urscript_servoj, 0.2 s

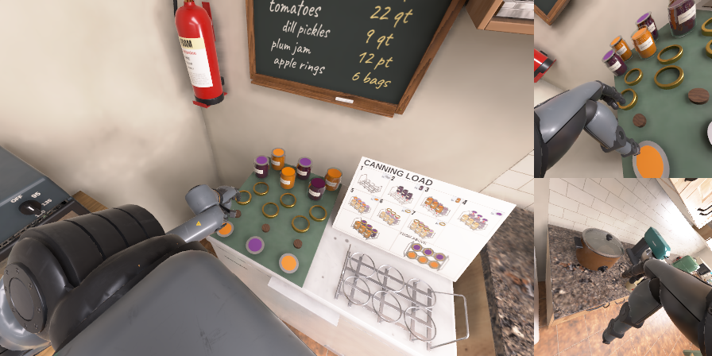R joints 75 134 -76 115 -90 57 -140, 429 -499 443, 2 -1 -100, 82 -57 2, 96, tips 17 -13 122, 29 106 123, 6 107 125, -18 107 121. L joints -39 34 0 122 6 -48 40, 349 434 82, 1 1 -100, -92 -40 -2, 78, tips 16 1 124, 28 -94 125, 6 -94 125, -13 -41 66. Torso joints 838. Base. Camera 109 51 741, 51 43 -75, 65 -76 0
servoj([1.3099, 2.3429, -1.3286, 2.0052, -1.5748, 0.9951, -2.4363]) # right
rq_move(0) # right
set_thumb([0.017, -0.013, 0.122]) # right
set_index([0.029, 0.106, 0.123]) # right
set_middle([0.006, 0.107, 0.125]) # right
set_ring([-0.018, 0.107, 0.121]) # right
servoj([-0.6880, 0.5847, 0.0009, 2.1314, 0.1011, -0.8391, 0.7017]) # left
rq_move(48) # left
set_thumb([0.016, 0.001, 0.124]) # left
set_index([0.028, -0.094, 0.125]) # left
set_middle([0.006, -0.094, 0.125]) # left
set_ring([-0.013, -0.041, 0.066]) # left
set_torso([0.838])
set_base([0.000, 0.000, 0.0000])

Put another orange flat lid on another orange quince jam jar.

servoj([1.3098, 2.3421, -1.3282, 2.0054, -1.5755, 0.9952, -2.4351]) # right
servoj([-0.8144, 0.4947, -0.0145, 2.1635, -0.0010, -0.7601, 0.7119]) # left
set_thumb([0.017, 0.000, 0.124]) # left
set_index([0.028, -0.093, 0.125]) # left
set_middle([0.006, -0.095, 0.125]) # left
